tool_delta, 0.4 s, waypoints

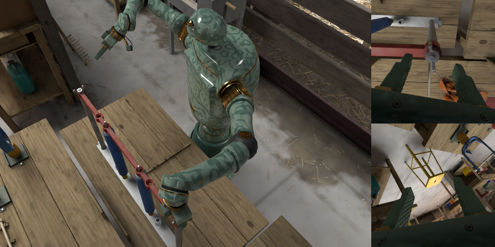R -401 912 1070, -70 68 -24, -5 -39 -92, 60. L -20 907 303, 2 100 -1, 46 -1 -89, 61. Base. Camera 1443, 0 81 59, 100 -1 0

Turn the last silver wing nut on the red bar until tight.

R500500500 L500499528500500477500 B500500500
